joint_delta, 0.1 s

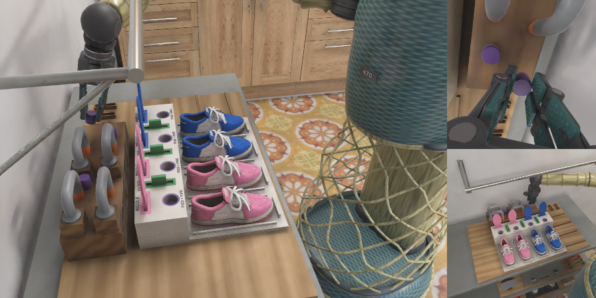R joints 98 49 84 96 -99 -81 -22, 857 -281 153, 27 -7 -96, 90 -34 28, 24. Torso joints 568. Base. Camera 971 645 721, -37 -69 -63, -88 47 0

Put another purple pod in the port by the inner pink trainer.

R516512485567412529580495 B500500500
